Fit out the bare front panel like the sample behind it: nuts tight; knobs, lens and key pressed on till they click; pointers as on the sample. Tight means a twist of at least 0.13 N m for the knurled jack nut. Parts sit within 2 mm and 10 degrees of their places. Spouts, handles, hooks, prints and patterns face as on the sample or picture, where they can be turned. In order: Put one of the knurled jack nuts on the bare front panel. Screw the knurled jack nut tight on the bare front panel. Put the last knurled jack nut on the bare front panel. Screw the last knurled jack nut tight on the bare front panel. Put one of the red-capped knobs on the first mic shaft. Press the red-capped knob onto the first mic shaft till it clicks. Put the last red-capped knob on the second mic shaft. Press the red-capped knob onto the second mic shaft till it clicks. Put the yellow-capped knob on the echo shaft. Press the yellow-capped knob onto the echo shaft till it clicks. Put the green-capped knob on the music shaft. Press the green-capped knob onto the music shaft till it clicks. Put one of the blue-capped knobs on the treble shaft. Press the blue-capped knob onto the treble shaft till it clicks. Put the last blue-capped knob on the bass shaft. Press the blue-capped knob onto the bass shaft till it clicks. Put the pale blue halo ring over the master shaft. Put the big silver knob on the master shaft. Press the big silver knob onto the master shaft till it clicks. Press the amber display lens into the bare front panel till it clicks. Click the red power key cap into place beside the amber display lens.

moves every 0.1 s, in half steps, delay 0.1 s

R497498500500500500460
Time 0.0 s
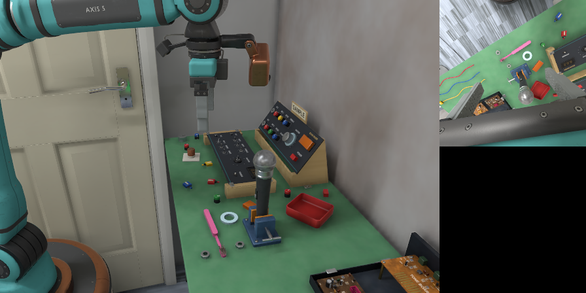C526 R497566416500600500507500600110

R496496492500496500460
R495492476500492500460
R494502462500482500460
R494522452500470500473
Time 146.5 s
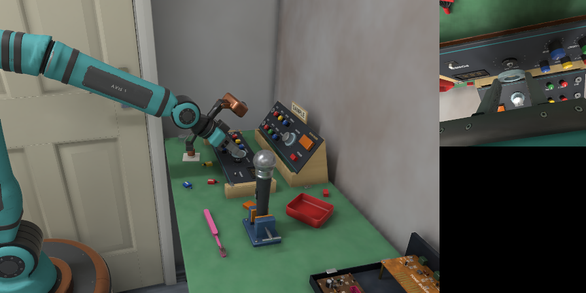C526 R520625495572567521471500596041

hold
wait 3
R498498496500502500500
hold
hold
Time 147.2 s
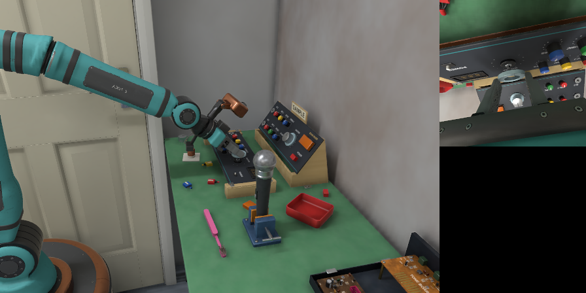C526 R520625495572567521472500596041

hold
hold
R495502496
R492510497
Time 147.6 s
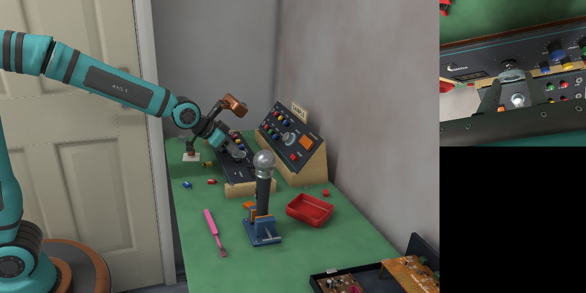C526 R520625495572567521472500596041

R492516497
R494520498
R497522498
R498520499
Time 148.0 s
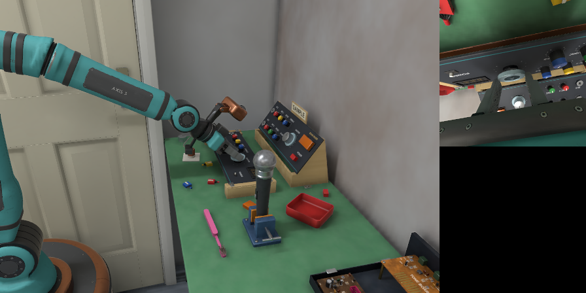C526 R519628494572567521472500596041

R498514499
hold
hold
hold
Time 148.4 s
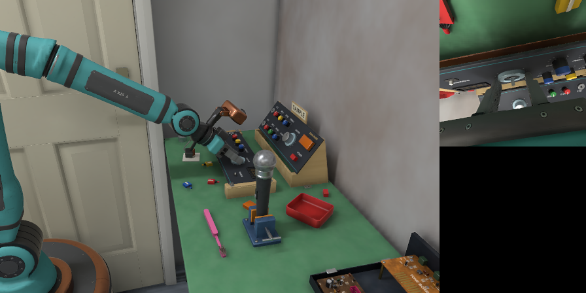C526 R519630494572566521472500596041

R498498499499500502511
hold
hold
hold
R498486503500498500500
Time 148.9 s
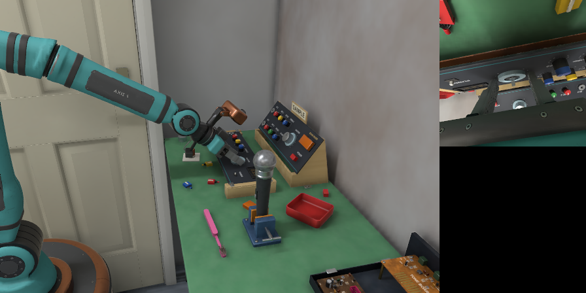C526 R519631494571567520472500596052

R495468506501494498500
R485452519501488498491
R472444534500476500500
R457448553500466500500
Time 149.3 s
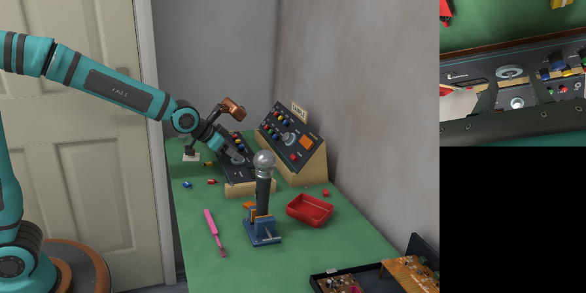C526 R518627495571567522470500595048

R445454569500456500500
R436464580503450500500
R431470586503448500500
R429476589503448500500
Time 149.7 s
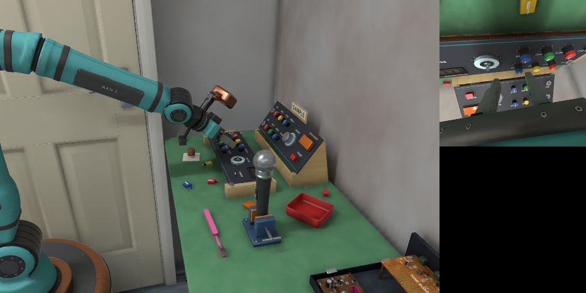C526 R509619507563567539447500585043

R425482591500448500500
R425488591500448500500
R425494588502448501500
R425498588502448501500
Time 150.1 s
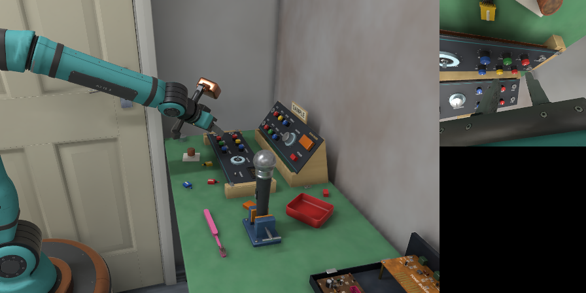C526 R499617520551567553427501569043

R423502587502448501500
R423504587502448501500
R423510584502446501500
R424514583502446501500
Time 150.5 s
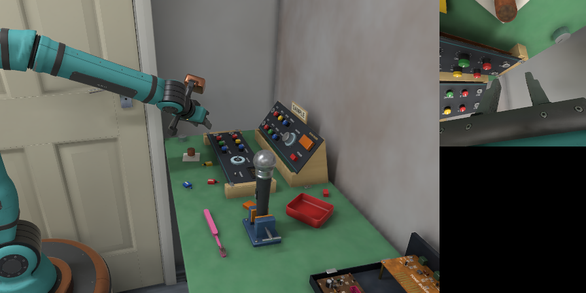C526 R486617536531567567409500542043

R424522583502448501500
R425528578500448500500
R427538575500448500500
R436548564499450502500
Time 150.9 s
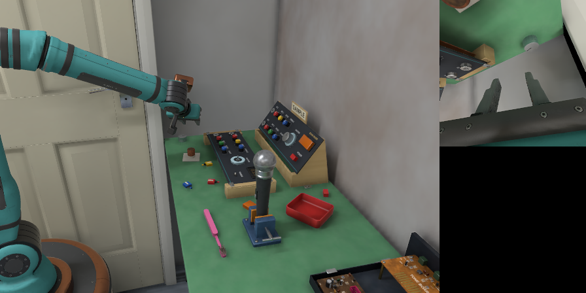C526 R474621550511567574401501514043

R449556547500454503500
R465552529500464503500
R480534513
hold
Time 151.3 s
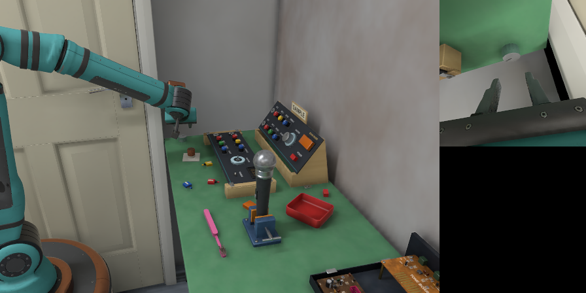C526 R467629558494567574400500491043

R496504499
hold
hold
R498498499
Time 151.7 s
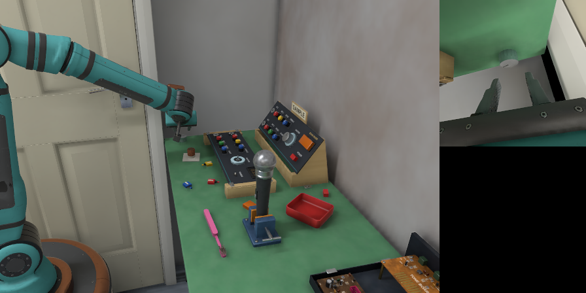C526 R466631559490567574401500487043

hold
R498502499
R498512499
R498524499
R498534499
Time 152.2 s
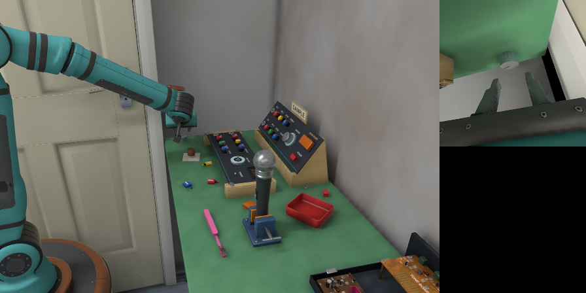C526 R466632559490567574401500487043

R498536499
R498530499
R497518498
R497508498
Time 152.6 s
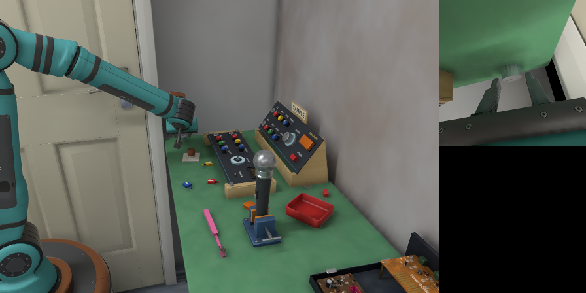C526 R466639559490567574401500487043

hold
hold
R498498499500500500460
R498498499500500500460
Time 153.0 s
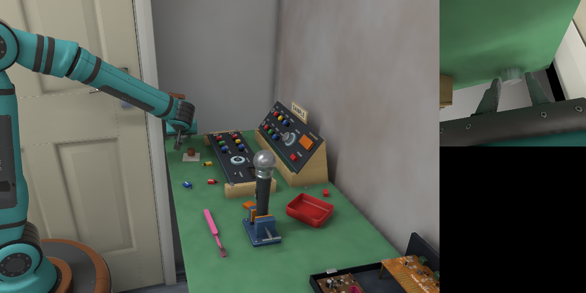C526 R466639559490567574401500487035

R498498499500500500465
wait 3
R501474496
R507450490501502498500
R523424470501508498500
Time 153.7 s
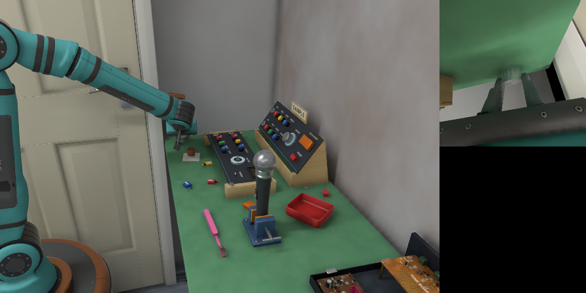C526 R466638558490567574401499487031

R543414447501512498500
R561420423500516500500
R575432409500516500500
R582446399500518500500
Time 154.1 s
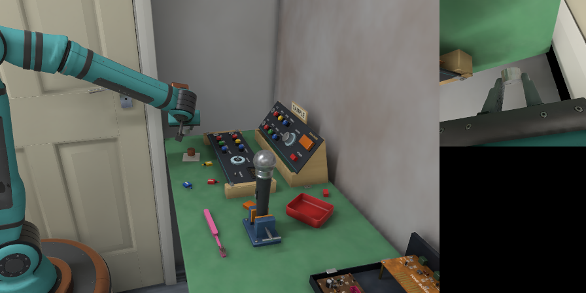C526 R472627552495566575400500493031

R588458396500518500500
R590468393498518499500
R591476391498518499500
R590484390498518499500
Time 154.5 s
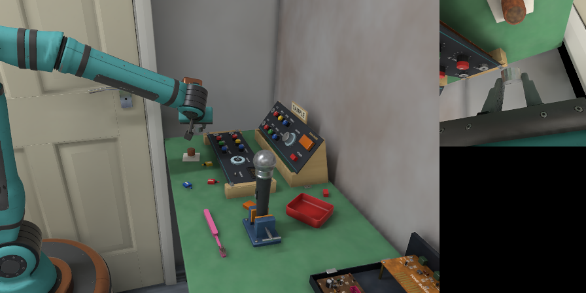C526 R487618533503566575400500504031

R591490388500518500500
R591496388500518500500
R592502389500518500500
R590512393498518499500
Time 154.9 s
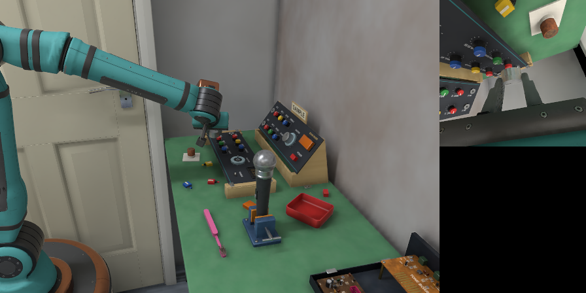C526 R500617517509566574401499512031

R584520398498516499500
R567528416498514499500
R550534438498512499500
R527524465
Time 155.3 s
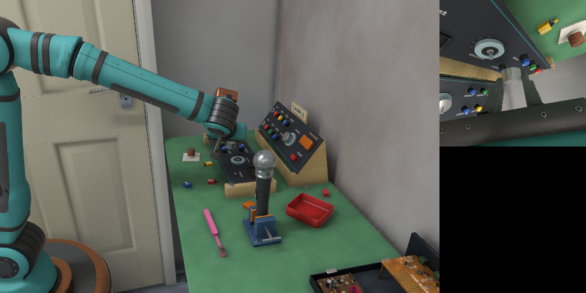C526 R516621499516567573402500522031

R512514484
hold
hold
hold
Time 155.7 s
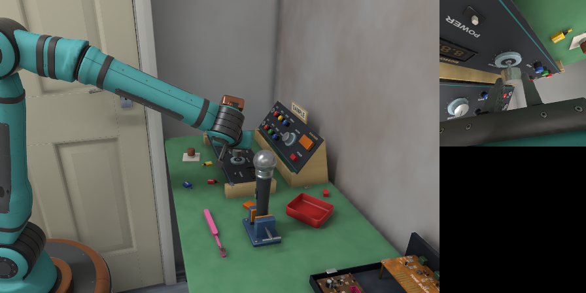C526 R518623496518567572403500525031

R498506499
R500512500
R500520500
R499520502
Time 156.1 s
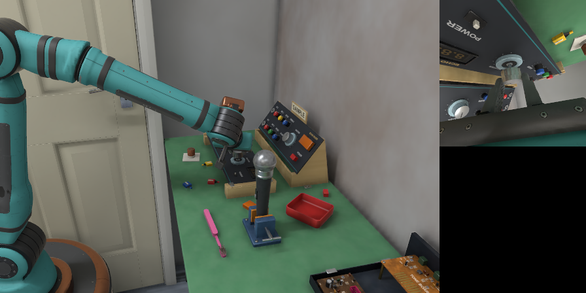C526 R518625496518567572403500525031

R497514500
hold
hold
hold
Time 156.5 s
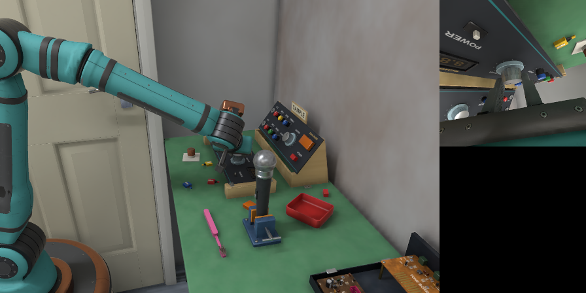C526 R518627496518567572403500525031

R498500499502500501510
R498500499502500501507
hold
hold
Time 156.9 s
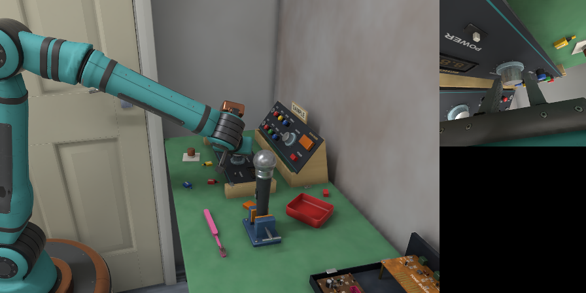C526 R518627496518566572403500525038

R498488499
R498474499
R498466499
R497470498
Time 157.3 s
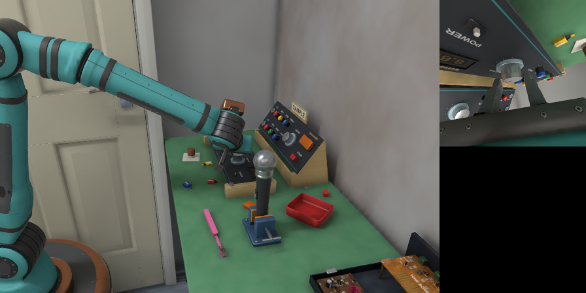C526 R518625496518567572403500525038

R498480499
hold
R498494499
hold
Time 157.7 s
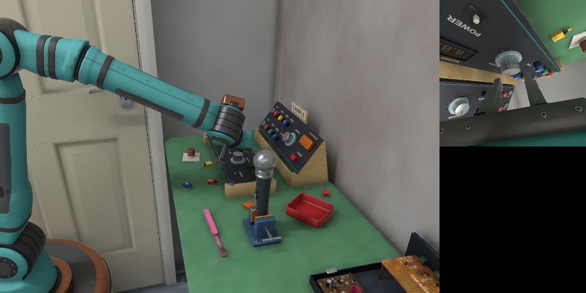C526 R518623496518567572403499525038

R498498499500500500462
hold
hold
hold
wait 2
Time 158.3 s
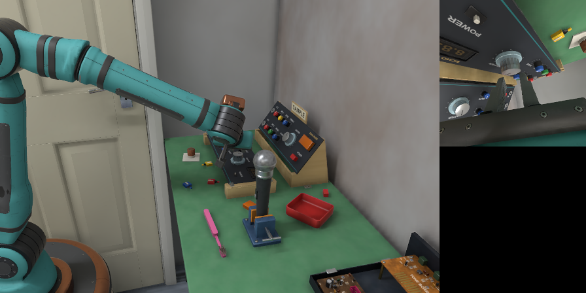C526 R518623496518567572403499525014

hold
hold
R498500499
R497508500
R499516502
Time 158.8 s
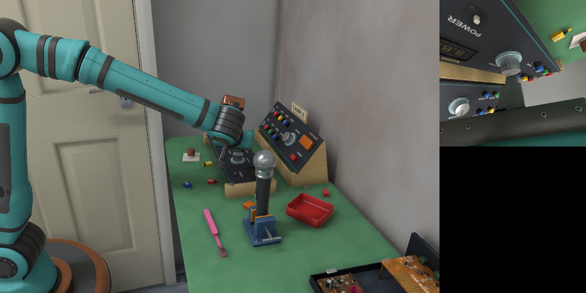C526 R518623496518567572403499525000

R499520504
R501522506
R500530507
R500532507
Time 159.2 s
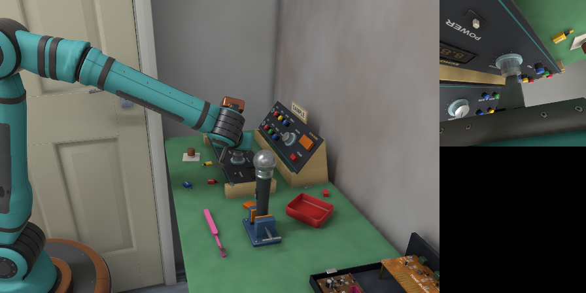C526 R519624496519566573403500525000

R500532507497500500500
hold
hold
hold
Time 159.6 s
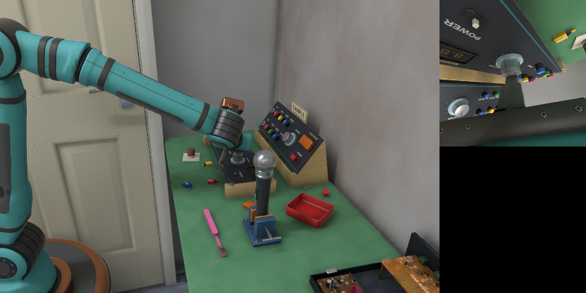C526 R519624496520565574403501525000

R499510502
R498490496495502504500
R501478486495512504500
R504470475496524502538
R505468464494536501500
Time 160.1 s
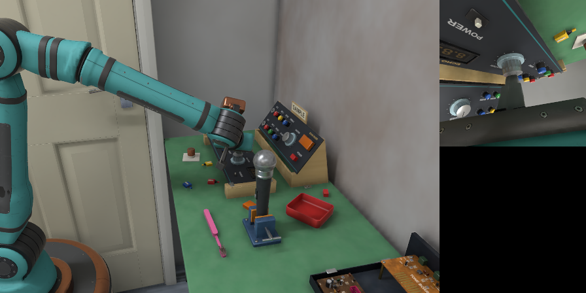C526 R519623495521566572404500528000

R509474459494542501500
R511484456496546502500
R513488454497548500500
R513492454497550500500
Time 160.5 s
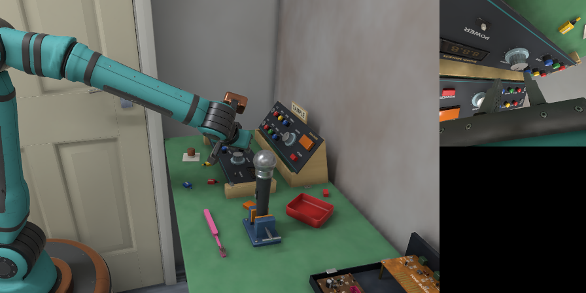C526 R521620489536568564413499549038

R511492453497550500500
R511494453497550500500
R511494453497550500500
R511496453496550502500
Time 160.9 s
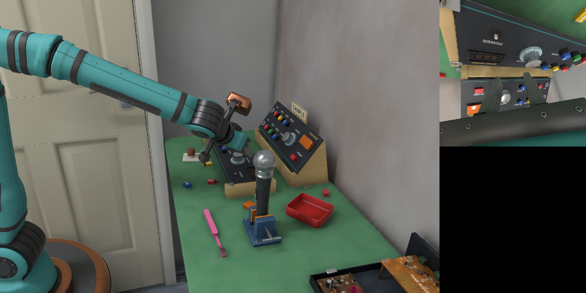C526 R523619481552569551430499572038

R511496453498550503500
R509498452498548503500
R508498450499548502500
R508500450499548502500
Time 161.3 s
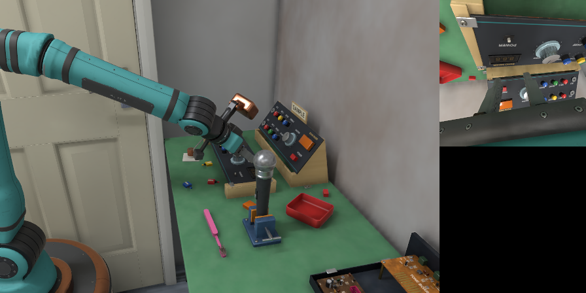C526 R525619474561571536450499587038

R508502450499550502500
R507504452498550503500
R507504452498550503500
R507502452499550502500
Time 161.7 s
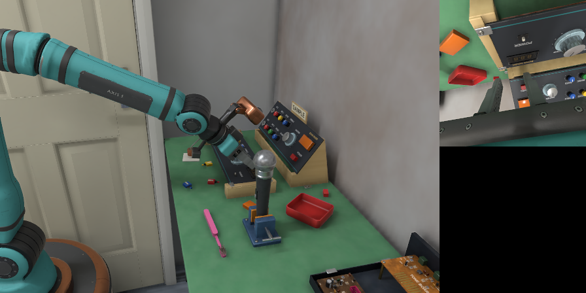C526 R526620466567572518475499597038

R506504449499550502500
R505504451499550502500
R505506451499550502500
R504508452500550503500
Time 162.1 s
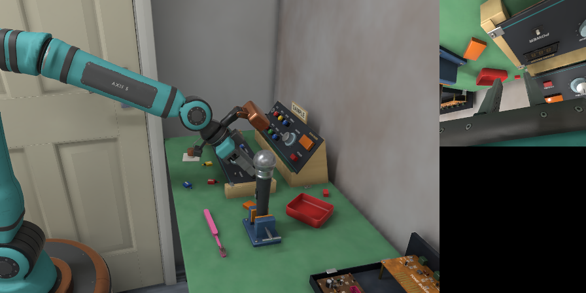C526 R527621458568573498503499600038

R502510451500550503500
R501512453500550503500
R500514454499550502500
R500516457499550502500
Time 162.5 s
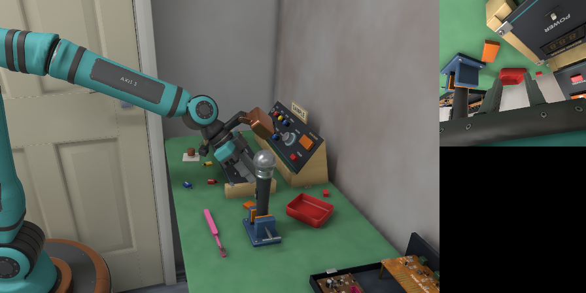C526 R528623451564575480530499595038

R500520460500550503500
R498524463500550503500
R497528468500550503500
R495530474500548503500
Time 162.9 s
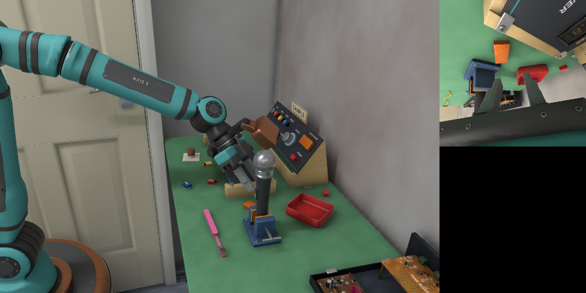C526 R528627443553576462559500581038

R495528481502542501500
R496520489502530501500
R496510495
hold
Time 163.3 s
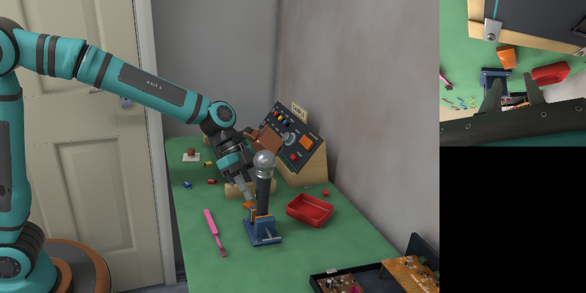C526 R528631440543577452574500567038

hold
R498498499
hold
R498504499
R498514499
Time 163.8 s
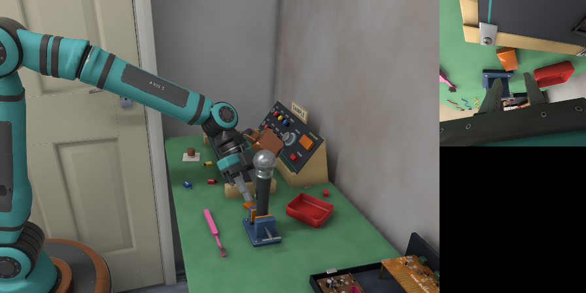C526 R528632440542577451576500565038

R498526499
R498534499
R498536499
R498528499
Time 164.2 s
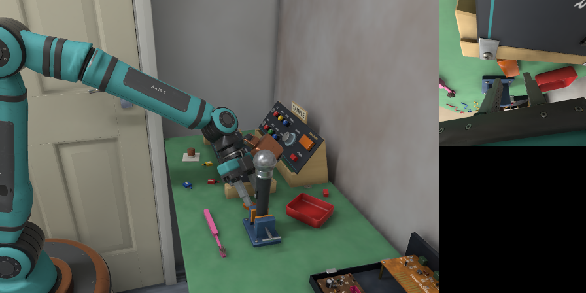C526 R528636440542577451576500565038

R497518500
R497508500
hold
hold
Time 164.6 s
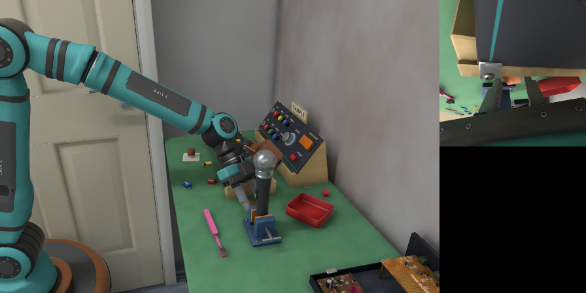C526 R528640440542577451576500565038

R498498499500500500462
hold
R498498499
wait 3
R498474499500504500500
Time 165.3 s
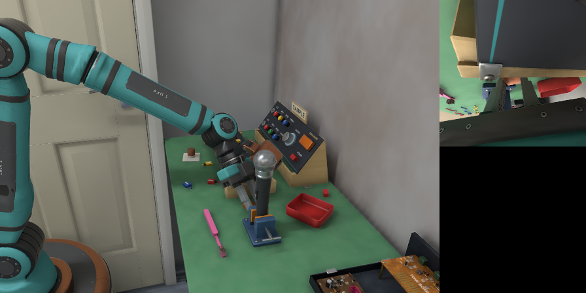C526 R528640440542577451576500565026

R499448502500510500500
R499420522500522500500
R500408546500532500500
R502424582500540500500
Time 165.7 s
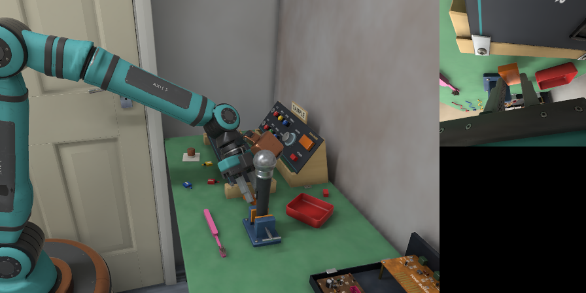C526 R528632442538577449581500559026

R506450610500544500500
R507480632499546502500
R508498634499546502500
R505514615499540502500
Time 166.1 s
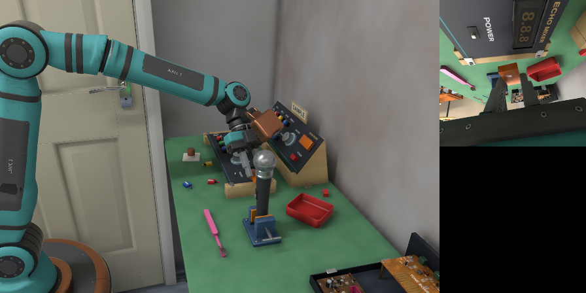C526 R529624462522577440594500535026

R503522585500530500500
R501520548500518500500
hold
hold
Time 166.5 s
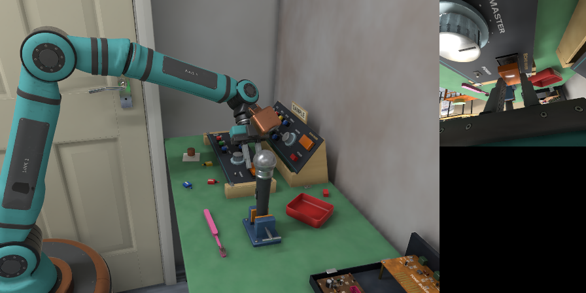C526 R530627473514576437597500522026

hold
hold
R498506499
R498514499
R500520497
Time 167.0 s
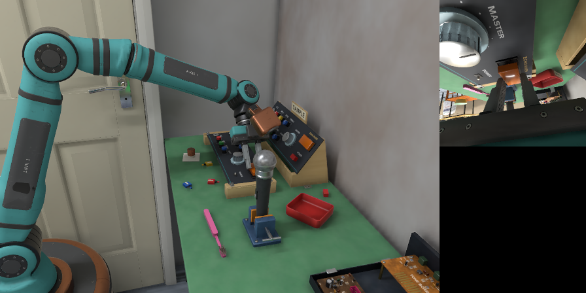C526 R530629474514577437598500522026

R499520494
R499518494
R499516494
R500504497502502501500
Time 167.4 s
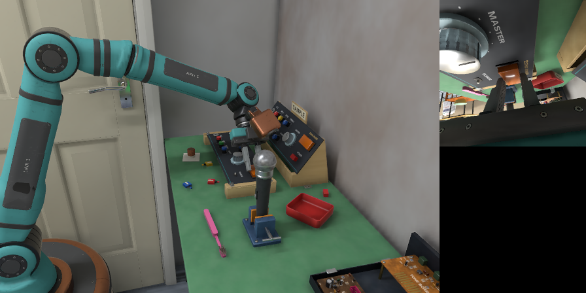C526 R530630473514576437598500522026

R498496499
R497494500
hold
R497492500
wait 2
R498492499500502500510
